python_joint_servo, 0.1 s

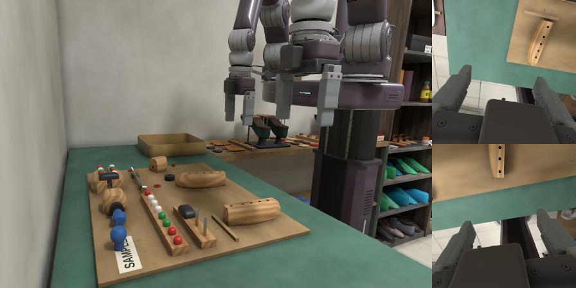R joints -35 32 10 116 0 23 35, 350 11 211, 0 0 -100, 0 -100 0, 94. L joints 25 30 10 104 0 37 -25, 422 355 257, 0 0 -100, 0 -100 0, 94. Torso joints 856. Base. Camera 778 733 298, -43 -88 -19, -90 44 3
right.servo_j([-0.603, 0.553, 0.168, 2.025, -0.001, 0.397, 0.604])
right.gripper.move(0.094)
left.servo_j([0.429, 0.523, 0.168, 1.811, 0.000, 0.641, -0.429])
left.gripper.move(0.094)
torso.move(0.856)
base.move(0.000, 0.000, 0.000)

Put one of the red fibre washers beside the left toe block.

right.servo_j([-0.604, 0.549, 0.153, 2.033, -0.001, 0.407, 0.606])
left.servo_j([0.428, 0.512, 0.175, 1.806, 0.000, 0.648, -0.428])
torso.move(0.831)
